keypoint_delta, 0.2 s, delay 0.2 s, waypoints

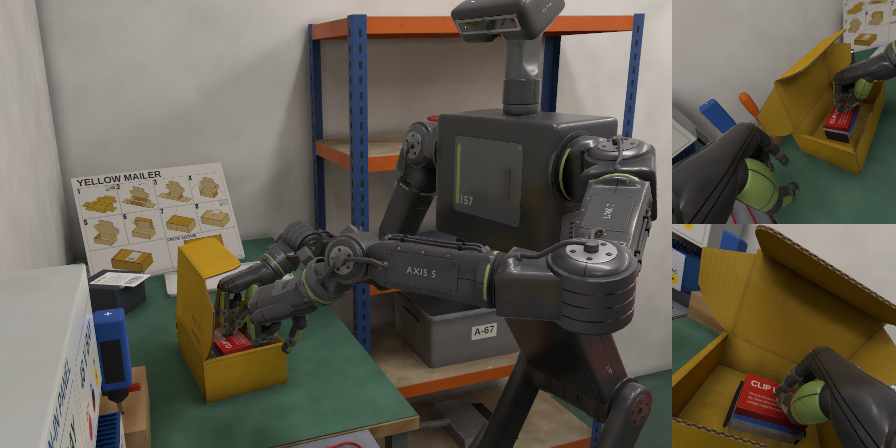R -213 488 1037, -24 92 -30, -90 -33 -29, 0, tips 14 46 122, 17 54 126, 6 44 69, -10 40 61, -21 40 55. L -107 421 847, -15 96 25, 97 19 -16, 14, tips 15 -26 124, 15 -67 126, 7 -43 74, -10 -41 66, -21 -40 59. Base. Camera 556, -1 27 96, 100 3 0

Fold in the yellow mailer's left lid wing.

R500503501501501500501501500t501498499i501494499m500500497r500500498l500500498 L490497489495495511502499502t500498499i500500500m500500500r500500499l499500499 B500500500
